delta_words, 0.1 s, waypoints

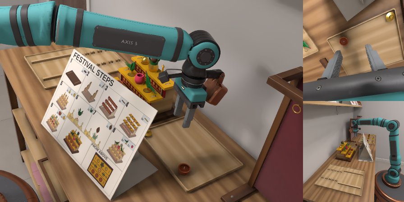R 150 591 741, -8 99 -6, -35 3 94, 51. Base. Camera 1543, 6 59 81, 100 -10 0

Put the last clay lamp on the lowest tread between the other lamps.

R right 30 down 74 near 47 ccw 19 tipleft 3 B501500500
